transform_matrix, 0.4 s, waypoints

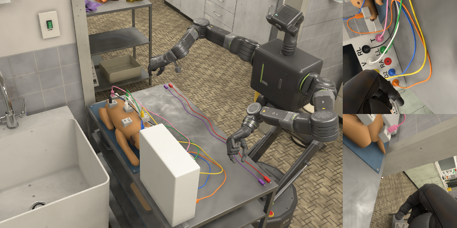R 436 -506 120, -13 -44 -89, 91 -42 7, 10, tips 15 29 124, 16 64 125, 6 43 74, -10 40 66, -21 39 60. L 500 215 96, 44 76 -47, -81 56 14, 10, tips 15 -29 124, 15 -64 125, 6 -44 74, -10 -40 66, -22 -39 60. Base. Camera 1389 915 1141, -48 -64 -60, -81 58 4
right matrix: 0.403 0.907 -0.127 0.436 0.798 -0.416 -0.435 -0.506 -0.448 0.074 -0.891 0.120; gripper: 0.010; thumb: 0.015 0.029 0.124; index: 0.016 0.064 0.125; middle: 0.006 0.043 0.074; ring: -0.010 0.040 0.066; little: -0.021 0.039 0.060
left matrix: -0.374 -0.815 0.443 0.500 -0.323 0.562 0.761 0.215 -0.869 0.141 -0.473 0.096; gripper: 0.010; thumb: 0.015 -0.029 0.124; index: 0.015 -0.064 0.125; middle: 0.006 -0.044 0.074; ring: -0.010 -0.040 0.066; little: -0.022 -0.039 0.060
base: 0.000 0.000 0.000

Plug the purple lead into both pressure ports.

right matrix: 0.182 0.962 -0.204 0.357 0.606 -0.274 -0.747 -0.503 -0.774 0.013 -0.633 0.059; thumb: 0.015 0.029 0.125; index: 0.015 0.064 0.126; little: -0.022 0.039 0.060
left matrix: -0.139 -0.979 0.151 0.437 -0.511 0.202 0.836 0.300 -0.848 0.039 -0.528 0.060; index: 0.015 -0.065 0.125; little: -0.021 -0.039 0.060
